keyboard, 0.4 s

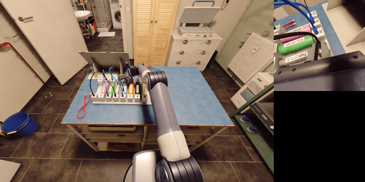R -152 604 699, -83 55 11, 11 -3 99, 13. Base. Camera 691, 0 74 68, 100 0 0

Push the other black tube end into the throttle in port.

> f1 z12
